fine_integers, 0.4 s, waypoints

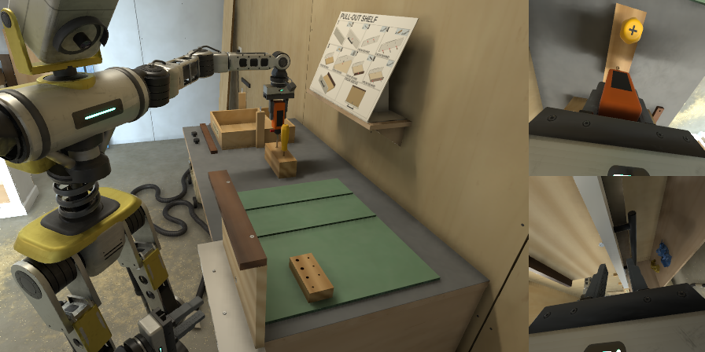R 344 -55 828, 32 95 0, 0 0 -100, 34. L 215 719 1022, 0 0 -100, -76 -65 0, 42. Base. Camera 665 -452 1431, -35 81 -48, 91 40 2
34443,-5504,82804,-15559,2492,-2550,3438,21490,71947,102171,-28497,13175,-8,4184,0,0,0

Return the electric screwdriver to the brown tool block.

34438,-5514,82802,-15553,2493,-2549,3438,21482,71962,98903,-28527,13125,-12,3177,4,8,0
